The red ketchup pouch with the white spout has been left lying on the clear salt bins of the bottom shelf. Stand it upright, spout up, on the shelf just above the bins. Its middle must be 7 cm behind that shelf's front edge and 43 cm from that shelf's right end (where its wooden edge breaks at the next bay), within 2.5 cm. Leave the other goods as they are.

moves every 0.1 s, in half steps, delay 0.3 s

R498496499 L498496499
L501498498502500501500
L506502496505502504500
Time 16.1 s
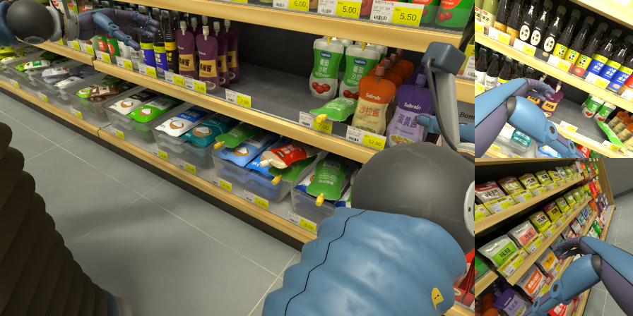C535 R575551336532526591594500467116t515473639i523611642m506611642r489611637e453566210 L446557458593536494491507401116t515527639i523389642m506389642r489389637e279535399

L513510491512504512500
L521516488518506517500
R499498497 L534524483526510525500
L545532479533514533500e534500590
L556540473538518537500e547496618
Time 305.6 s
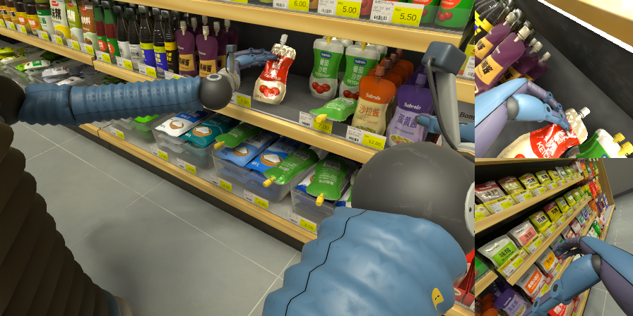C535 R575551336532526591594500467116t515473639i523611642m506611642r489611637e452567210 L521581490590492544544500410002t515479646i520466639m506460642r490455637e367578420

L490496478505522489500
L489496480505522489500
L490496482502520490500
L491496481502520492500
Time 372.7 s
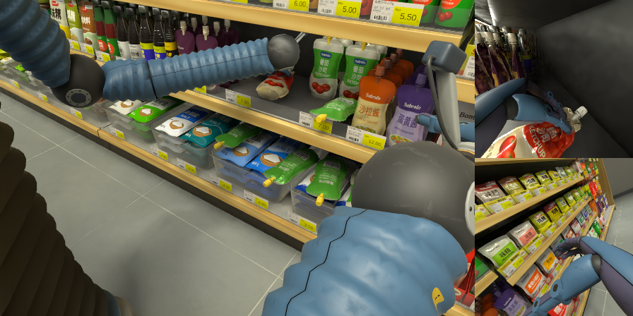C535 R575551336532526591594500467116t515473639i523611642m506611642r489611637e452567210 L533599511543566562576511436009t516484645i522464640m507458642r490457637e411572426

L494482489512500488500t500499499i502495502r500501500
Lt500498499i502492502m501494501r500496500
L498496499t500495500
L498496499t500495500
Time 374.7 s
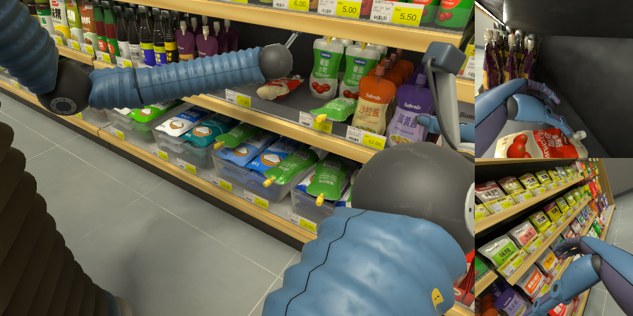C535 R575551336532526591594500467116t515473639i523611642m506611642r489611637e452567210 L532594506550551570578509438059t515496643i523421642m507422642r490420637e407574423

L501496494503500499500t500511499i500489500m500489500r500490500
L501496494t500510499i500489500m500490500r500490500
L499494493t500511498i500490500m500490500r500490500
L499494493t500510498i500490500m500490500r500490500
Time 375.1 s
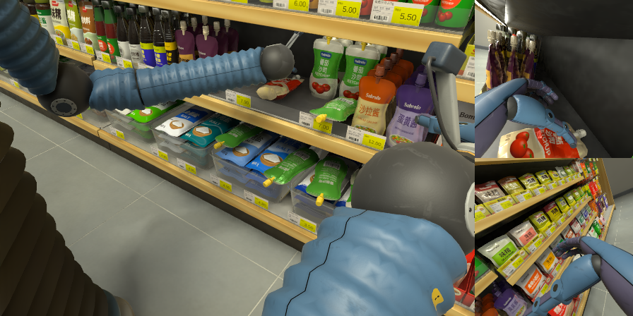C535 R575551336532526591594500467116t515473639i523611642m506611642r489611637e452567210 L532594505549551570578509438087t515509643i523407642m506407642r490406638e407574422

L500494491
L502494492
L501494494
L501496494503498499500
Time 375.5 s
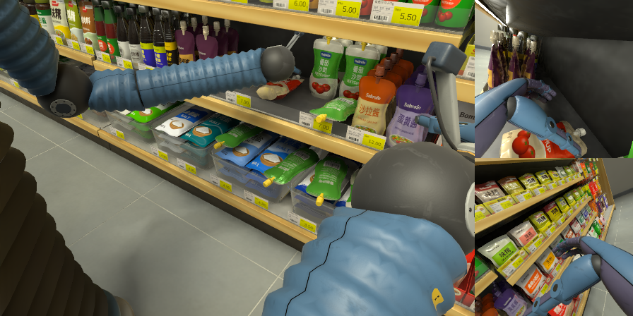C535 R575551336532526591594500467116t515473639i523611642m506611642r489611637e452567210 L533594503550550571578510438116t515523640i523393642m506393642r489392638e407575421

L501496494
L502496492
L499494493
L499494493
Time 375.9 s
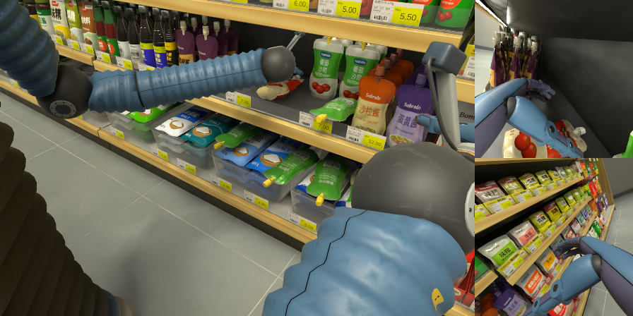C535 R575551336532526591594500467116t515473639i523611642m506611642r489611637e452567210 L533593502549549572579510439116t515524640i523392642m506392642r489392638e407575421

L499496493
L502496492
L501496489500498500500
L501498489
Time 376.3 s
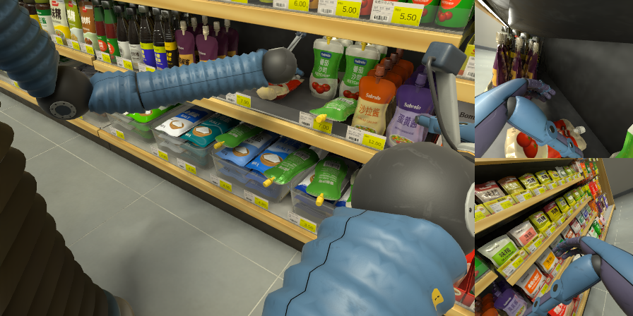C535 R575551336532526591594500467116t515473639i523611642m506611642r489611637e452567210 L533593501549549572579510439116t515524640i523392642m506392642r489392638e407575420

L499500488497498503500
L497502488495498506500
L497506488491498509500e510498498
L494510489486498511500
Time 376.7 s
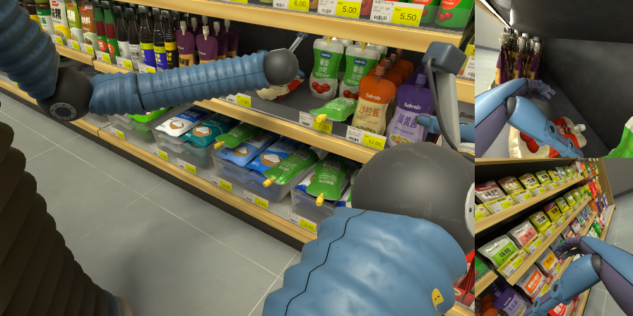C535 R575551336532526591594500467116t515473639i523611642m506611642r489611637e452567210 L533594499548550572579510440116t515524640i523392642m506392642r489392638e408575418

L493510490483498512500
L495512491483498512500
L497512492485498513500
L497512492485498513500
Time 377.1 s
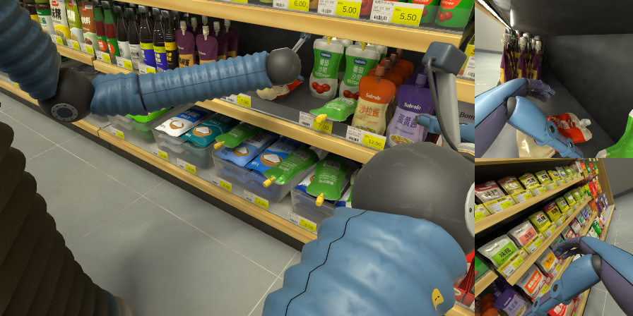C535 R575551336532526591594500467116t515473639i523611642m506611642r489611637e452567210 L532597496543559568579511440116t515524640i523392642m506392642r489392638e410575417

L496512494483498512500
L497514497483498512500
L498514499483498512500
L501514498483498512500e533494486
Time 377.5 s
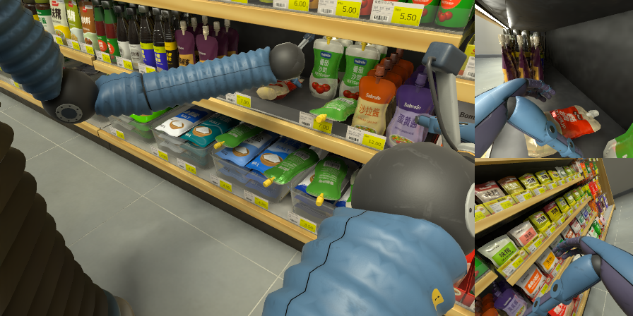C535 R575551336532526591594500467116t515473639i523611642m506611642r489611637e452567210 L531601494536570562579511440116t515524640i523392642m506392642r489392638e413575416

L500510500486498511500e532498477
L500508500490498508500e529498476
Le518500484
hold
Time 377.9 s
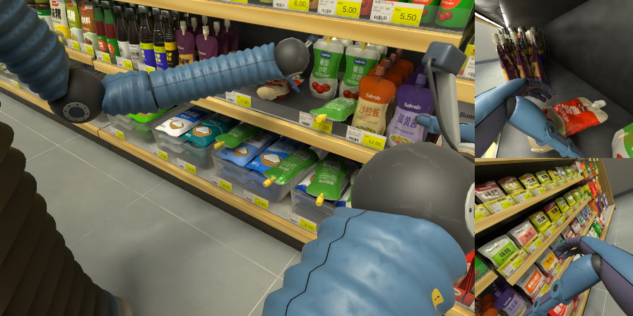C535 R575551336532526591594500467116t515473639i523611642m506611642r489611637e452566210 L531605494529580553579511440116t515524640i523392642m506392642r489392638e418574413

hold
hold
Lt500496501i500501500m500502500r500501500
Lt500492501i500504500m500505500r500504500
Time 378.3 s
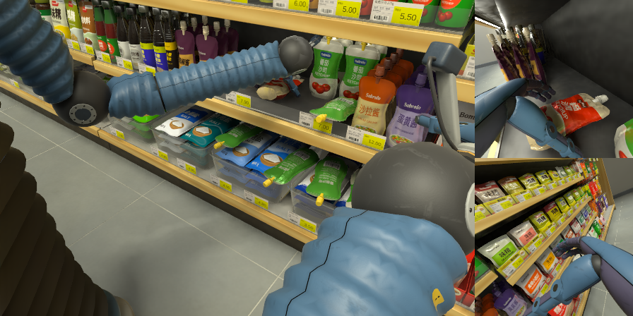C535 R575551336532526591594500467116t515473639i523611642m506611642r489611637e452567210 L531606494526582550579511440116t515524640i523392642m506392642r489392638e420574411

L498498499t500493501i500505500m500505500
Lt500494500i500505500m500505500r500505500
Lt500495502i500505500m500505500r500505500
Lt500495501i500505500m500505500r500505500
Lt500493500i500505500m500505500r500505500
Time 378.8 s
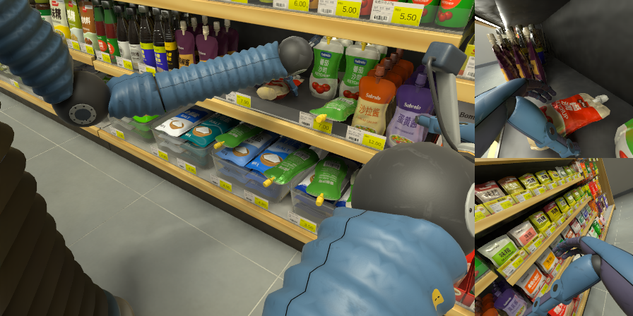C535 R575551336532526591594500467116t515473639i523611642m506611642r489611637e452567210 L531607494526582550579511440104t515516641i523397642m506397642r490396638e420574411

Li500505500m500505500r500505500
Lt500501500i500505500m500505500r500505500
Lt500499500i500505500m500505501r500505500
Li500505500m500505500r500505500
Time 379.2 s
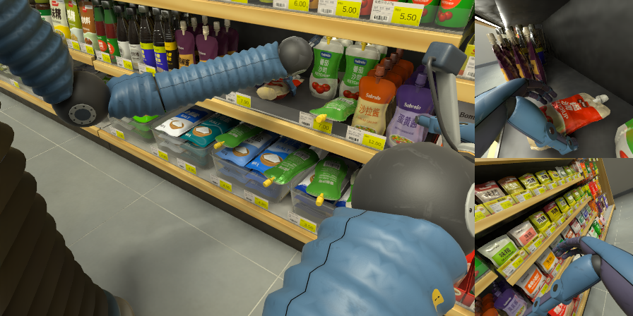C535 R575551336532526591594500467116t515473639i523611642m506611642r489611637e452567210 L531607494526582550579511440089t515508642i523404642m506404642r490403638e420574411

Lt500499499i500505500m500505500r500505500
Lt500500499i500505500m500505500r500505500
Li500505500m500505500r500505500
Lt500494499i500505500m500505500r500505500
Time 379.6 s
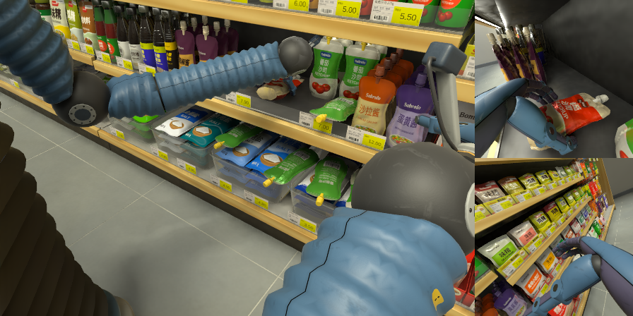C535 R575551336532526591594500467116t515473639i523611642m506611642r489611637e452567210 L531607494526582550579511440084t515509644i523410642m506411642r490409638e420574411

Lt500493502i500505500m500505500r500505500
Lt500499501i500505500m500505500r500505500
Li500505500m500505500r500505500
Li500505500m500505500r500505500
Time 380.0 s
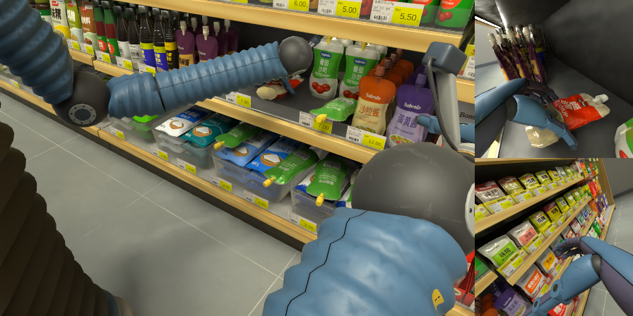C535 R575551336532526591594500467116t515473639i523611642m506611642r489611637e452567210 L531607494526582550579511440077t515508641i523416642m506415642r490415638e420574411

Lt500499500i500505500m500505500r500505500
Li500505500m500506500r500505500
Li500506500m500506500r500505500
Li500506500m500506500r500506499
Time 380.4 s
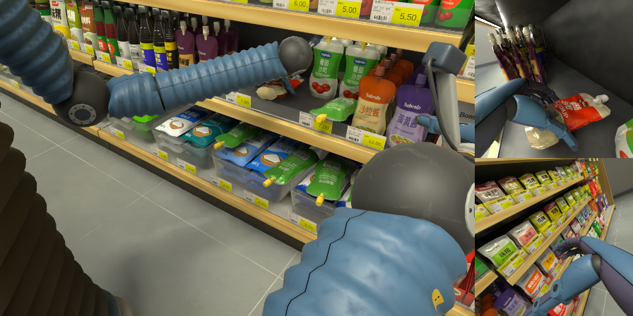C535 R575551336532526591594500467116t515473639i523611642m506611642r489611637e452567210 L531607494526582550579511440075t515511641i523422642m506421643r490420638e420574411

Li500506500m500506500r500506499
Li500506499m500506499r500506499
Li499507499m500506499
Li499507499m500506499r500505500
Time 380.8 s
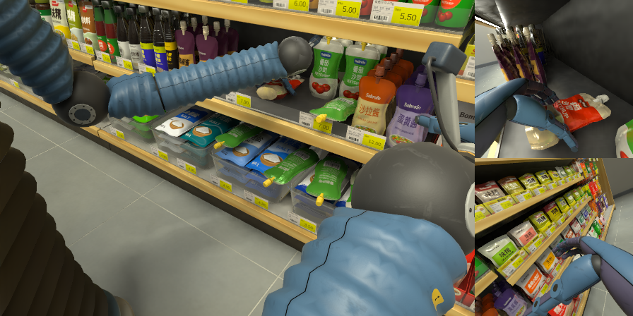C535 R575551336532526591594500467116t515473639i523611642m506611642r489611637e452567210 L531607494526582550579511440071t515511640i524426643m506425643r490424638e420574411

Lr500505500
Li500506500m500505500r500506500
Lm500505500r500506499
Li500506500m500506500r500506499
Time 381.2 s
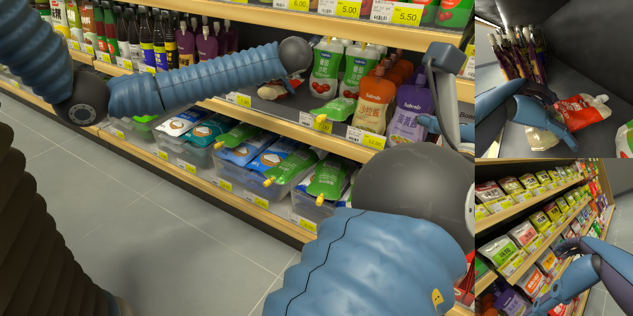C535 R575551336532526591594500467116t515473639i523611642m506611642r489611637e452567210 L531607494526582550579511440067t515511640i523430642m506429642r490427638e420574411

Li500508499m500506499r500506499
Lm500506499r500506499
Li499503499m500506499r500506499
Li499502499m500506499r500506499
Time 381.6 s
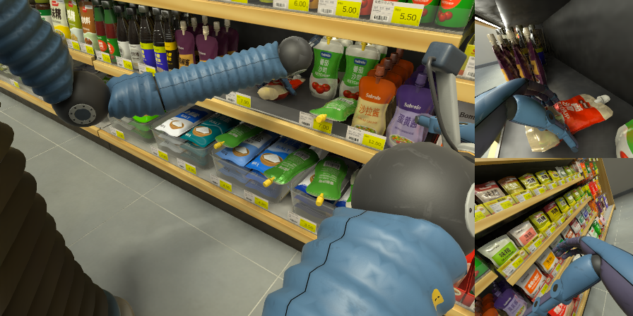C535 R575551336532526591594500467116t515473639i523611642m506611642r489611637e452567210 L531606494526582551579512440064t516511640i524433643m506433643r490430638e420574411

Lt499495502i499504499m500501500r500507499
Lt499490503i499508498m500502499r500502499
L501498498t500485504i499511497m500504498r500503499
Lt500483504i499511497
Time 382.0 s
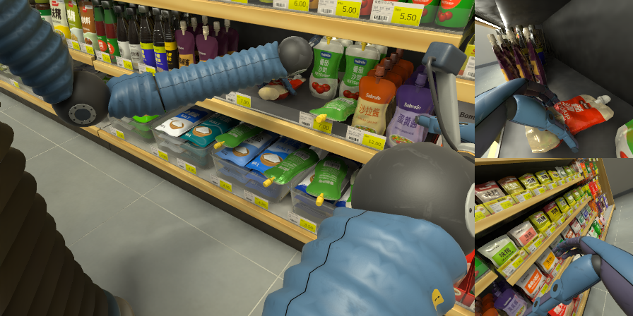C535 R575551336532526591594500467116t515473639i523611642m506611642r489611637e452567210 L531606494526582551579512440062t515511641i523434643m506435643r490433638e420574411

Lr500503499
hold
Lt500489503
hold
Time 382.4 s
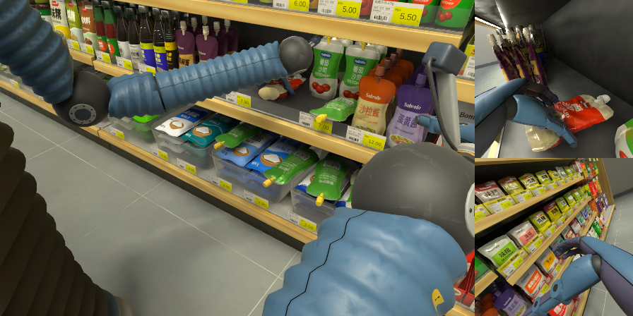C535 R575551336532526591594500467116t515473639i523611642m506611642r489611637e452567210 L531606494526582550579512440052t515504643i523438642m506436642r490432638e420574411

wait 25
L499496497
hold
hold
hold
hold
hold
hold
hold
hold
hold
hold
hold
hold
hold
hold
hold
hold
hold
hold
hold
hold
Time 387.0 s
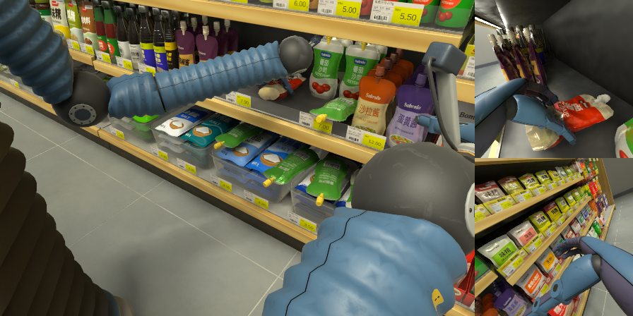C535 R575551336532526591594500467116t515473639i523611642m506611642r489611637e452567210 L531606494526582550579511440050t515502644i523439642m506436642r490432638e420574411

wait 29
L499494502503500497500
L499492502507500494500
L498488504510498492500
L498486505514498489500
L497484507517498488500
L498484505517498486500
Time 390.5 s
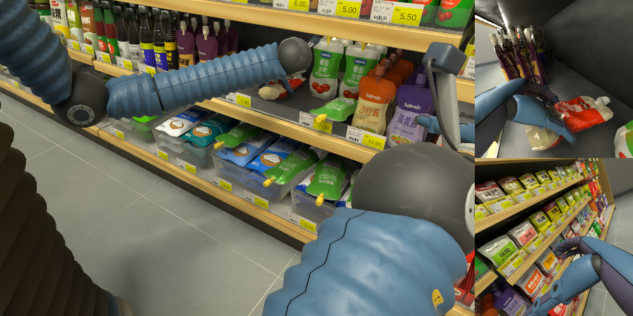C535 R575551336532526591594500467116t515473639i523611642m506611642r489611637e452567210 L531605494528579554580512441049t515502644i523439642m506436642r490433638e419575411

L498484505517500486500
L498486505517500488500
L498484508517498488500
L498484508517498488500
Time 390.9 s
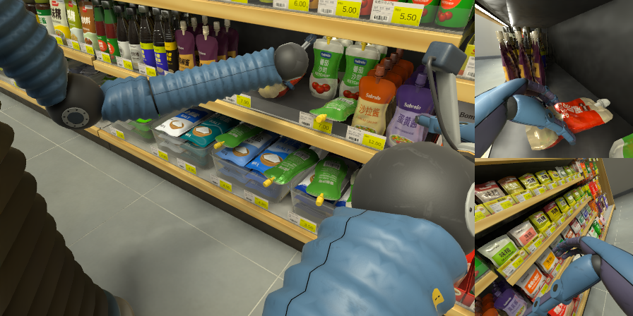C535 R575551336532526591594500467116t515473639i523611642m506611642r489611637e452567210 L531603496535569563581511443049t514502644i523440642m506436642r490433638e415576411

L498486508517498488500
L500488509517498488500e497498512
L500490509517498488500
L499490511516498490500
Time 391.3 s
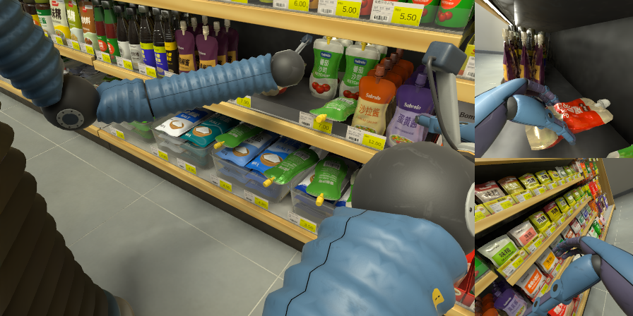C535 R575551336532526591594500467116t515473639i523611642m506611642r489611637e452567210 L531600498539558571583511445049t514502644i523440642m506436642r490433638e413576411

L500490509516498490500
L503490508514498489500
L502494505513498491500
L501494507512498492500
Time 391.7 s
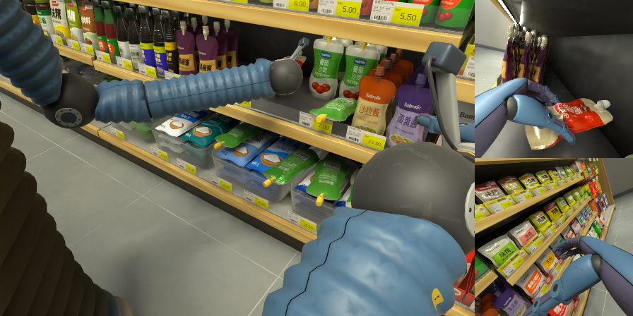C535 R575551336532526591594500467116t515473639i523611642m506611642r489611637e452567210 L532598501542546578585510448049t514502644i523440642m506436642r490433638e413576413

L501498507510500493500
L504498506
L502498501503500497500
L500496500
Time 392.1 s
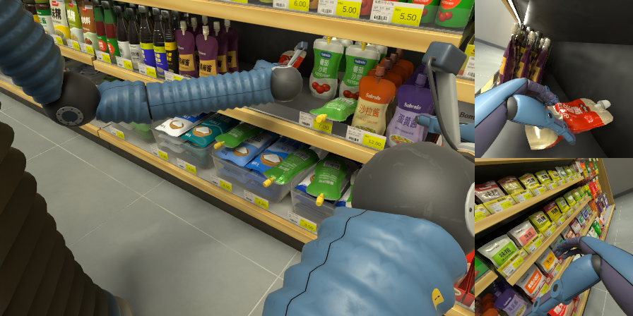C535 R575551336532526591594500467116t515473639i523611642m506611642r489611637e452567210 L532598503544537582586510450049t514502644i523440642m506436642r490433638e413576414

hold
hold
hold
hold
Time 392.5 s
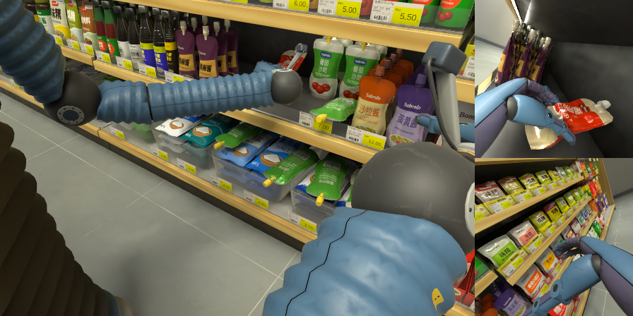C535 R575551336532526591594500467116t515473639i523611642m506611642r489611637e452567210 L533599504544535583586509450049t514502644i523440642m506436642r490433638e414575414

hold
hold
hold
hold
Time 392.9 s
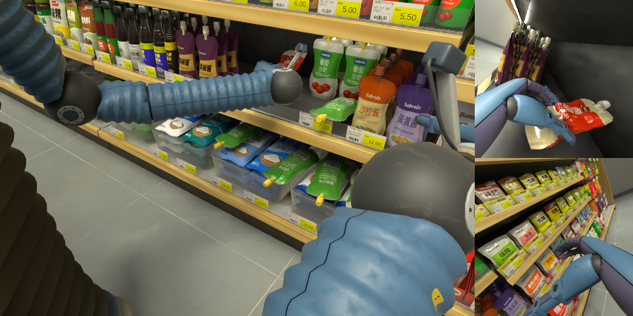C535 R575551336532526591594500467116t515473639i523611642m506611642r489611637e452567210 L533599504544535583586509450049t514502644i523440642m506436642r490433638e414575414

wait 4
L500494500
L503494503
L504496506
L504496506
L505496504
L503494503
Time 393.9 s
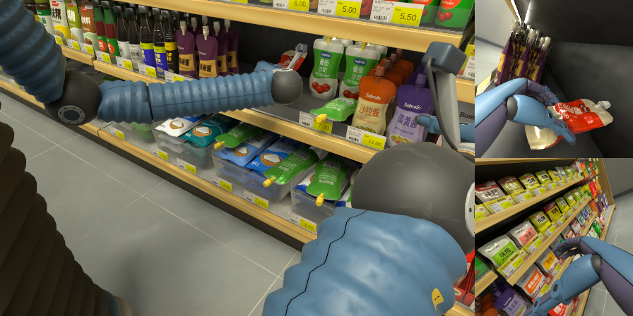C535 R575551336532526591594500467116t515473639i523611642m506611642r489611637e452567210 L533599504544535583586509450049t514502644i523440642m506436642r490433638e414575415

hold
hold
hold
L498496499i499505498
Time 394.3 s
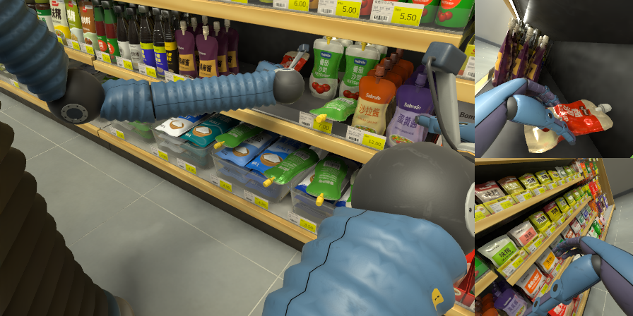C535 R575551336532526591594500467116t515473639i523611642m506611642r489611637e452567210 L534599505544535583586509450048t514502644i523441642m506437641r490433637e415575415

Lt501498502i500494500m500493501r500493501
Lt501508501i501474502m500476502r500483502
Lt501515498i501463501m500469501r500469500
Lt500517495i500468499m500477500r500473499
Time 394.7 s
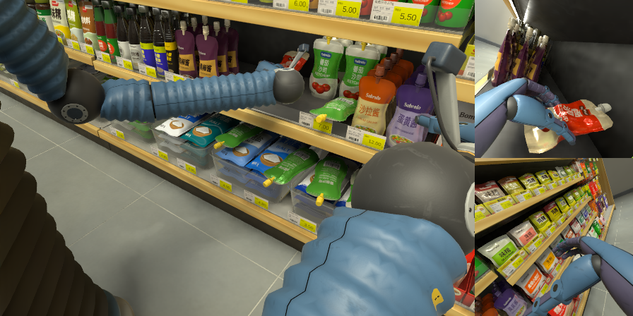C535 R575551336532526591594500467116t515473639i523611642m506611642r489611637e452567210 L534599506544535582586509450048t514502644i522440642m506437641r490433638e415575415

Lt500510496m500485498r500484498
Li500495499
Lt500501500
Lt500501499m500499500
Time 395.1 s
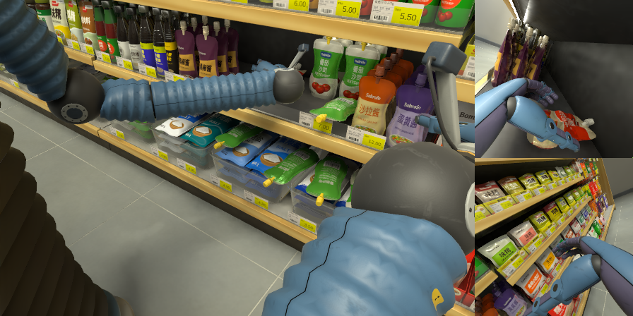C535 R575551336532526591594500467116t515473639i523611642m506611642r489611637e452567210 L534599506544535583586509450100t515518642i523401643m506405643r490400638e415575415

Lt500500499
Lt500499500
hold
hold
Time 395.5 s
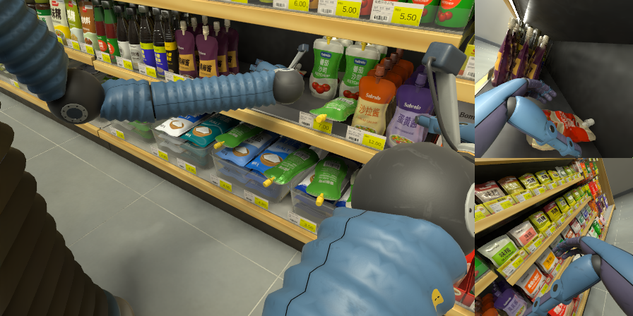C535 R575551336532526591594500467116t515473639i523611642m506611642r489611637e452567210 L534599505544535583586509450105t515519641i523399642m506399642r490398637e415575415

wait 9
L500496500497500503500
L502496501493502506500
L501498503488506508500
L500500504486508511500
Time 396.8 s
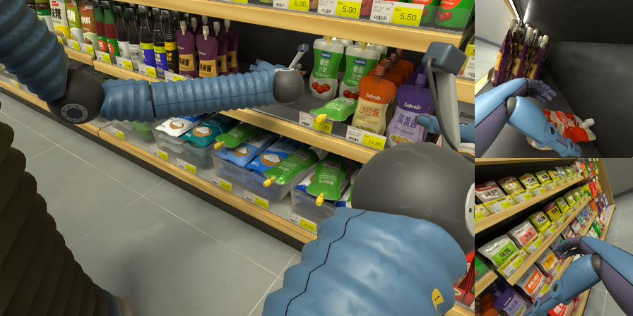C535 R575551336532526591594500467116t515473639i523611642m506611642r489611637e452567210 L534599506544536582586510450104t515518641i523399642m506399642r490398637e415575415

L502498505483508512500e501496512
L504498506483506514500
L504500506483506514500
L505500504483506512500
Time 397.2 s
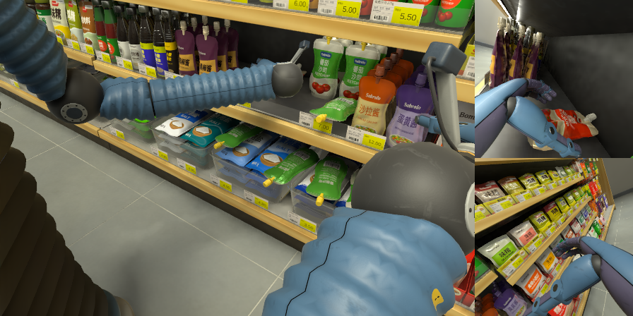C535 R575551336532526591594500467116t515473639i523611642m506611642r489611637e452567210 L535601506545547576583511445104t515518641i523399642m506399642r490398637e415575416

L502500505483506512500
L502500505483506514500
L502502505484506515500
L502502505485504513500
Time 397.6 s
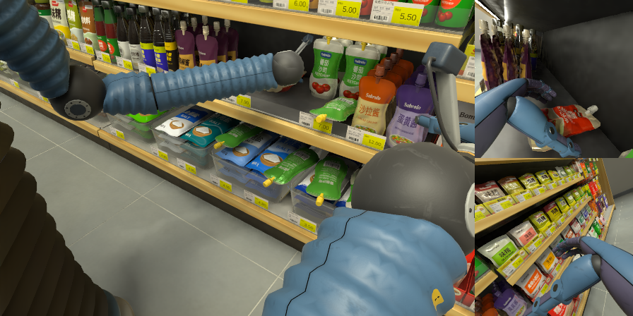C535 R575551336532526591594500467116t515473639i523611642m506611642r489611637e452567210 L535602507542561567579511440104t515518641i523399642m506399642r490398637e416574417

L503504503483504512500
L505502504483504512500
L505502504485504513500
L502502505485502513500
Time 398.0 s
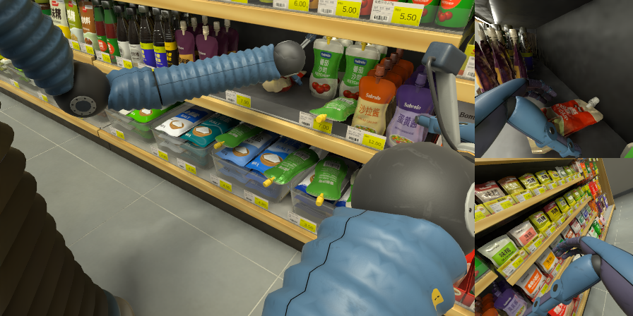C535 R575551336532526591594500467116t515473639i523611642m506611642r489611637e452567210 L536604508538572558576511436104t515518641i523399642m506399642r490398637e419572419

L503502503488502512500
L501500503492502507500
L500498500
L498496499497500501500
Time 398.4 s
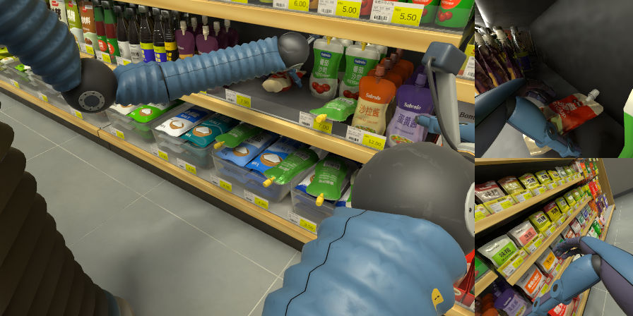C535 R575551336532526591594500467116t515473639i523611642m506611642r489611637e452567210 L537606509532581549573511433104t515518641i523399642m506399642r490398637e423570420

Le503496508
hold
hold
L500494500
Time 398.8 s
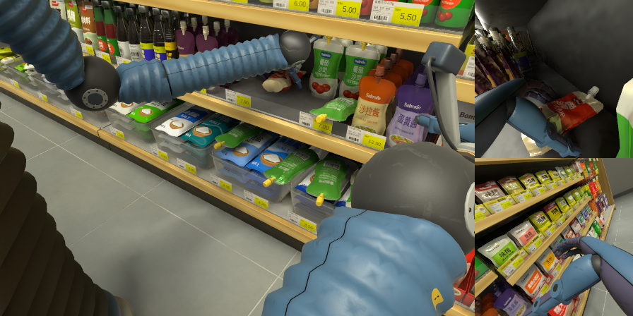C535 R575551336532526591594500467116t515473639i523611642m506611642r489611637e452567210 L537607509531583547573511432104t515518641i523399642m506399642r490398637e423570421

hold
hold
hold
L499494502
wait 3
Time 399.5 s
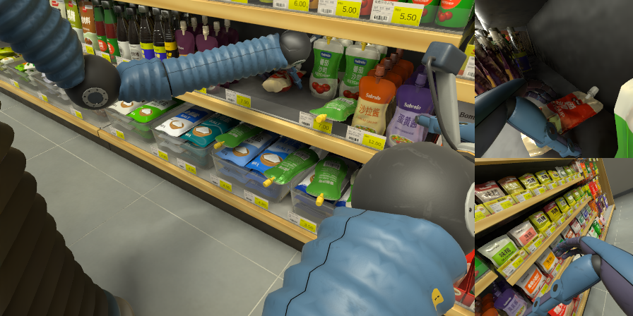C535 R575551336532526591594500467116t515473639i523611642m506611642r489611637e452567210 L537607509531583547573511432104t515518641i523399642m506399642r490398637e423570421

Lt500499500i500501500m500501500r500501500
Lt500495500i500504500m500505500r500505500
Li500505500m500505500
Lt500496500i500505500m500505500r500505500
Lt500497502i500505500m500505500r500505500
Lt500495500i500505500m500505500r500505500
Lt500497499i500505500m500505500r500505500
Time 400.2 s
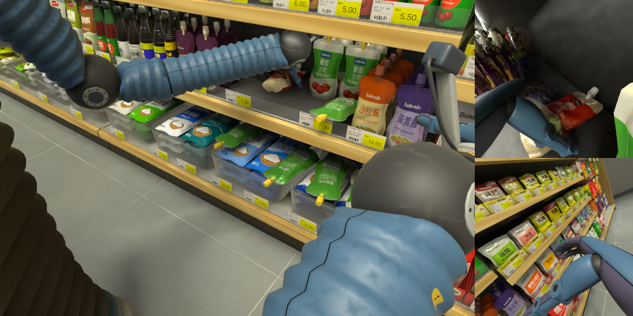C535 R575551336532526591594500467116t515473639i523611642m506611642r489611637e452567210 L537607509531583547573511432095t515514641i523404642m506404642r490403637e423570421

Lt500496499i500505500m500505500r500505500
Li500505500m500505500r500505500
Lt500496498i500505500m500505500r500505500
Lt500495499i500505500m500505500r500505500
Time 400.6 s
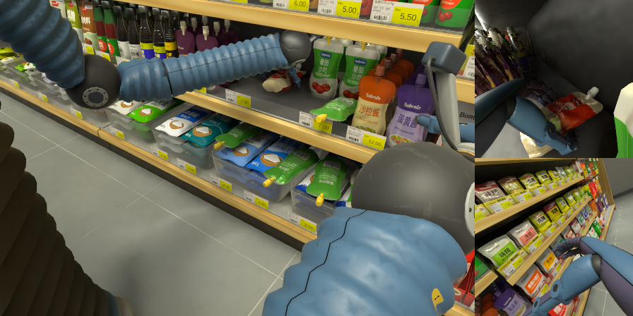C535 R575551336532526591594500467116t515473639i523611642m506611642r489611637e452567210 L537607509531583547573511432084t515509642i523410642m506410642r490409637e423570421

Lt500496500i500505500m500505500r500505500
Lt500495501i500505500m500505500r500505500
Lt500495501i500505500m500505500r500505500
Lt500495501i500505500m500505500r500505500
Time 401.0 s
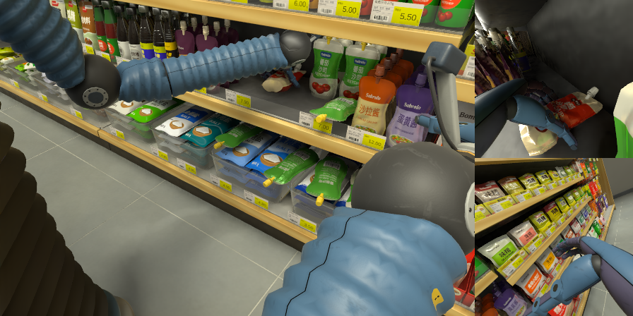C535 R575551336532526591594500467116t515473639i523611642m506611642r489611637e452567210 L537607509531583547573511432076t515507641i523416642m506417642r490416637e423570421

Lt500495501i500505500m500505500r500505500
Lt500495501i500505500m500505500r500505500
Lt499500500i500506500m500505500r500505500
Lt500501500i500506500m500505500r500505500
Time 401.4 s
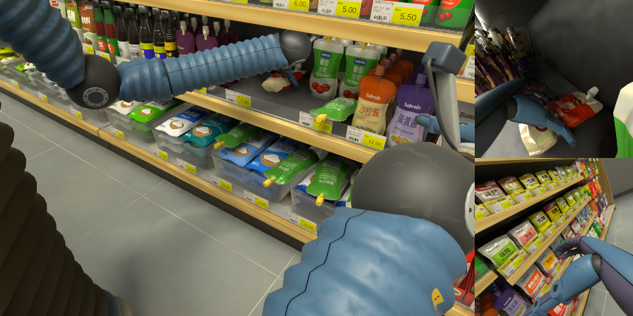C535 R575551336532526591594500467116t515473639i523611642m506611642r489611637e452567210 L537607509531583547573511432067t515504642i523420642m506422642r490422637e423570421

L499496497i500506500m500505500r500505500
Li499507499m500505500r500505500
Lt499500500i499507499m500506500r500505500
Li500507499m500506500r500506500
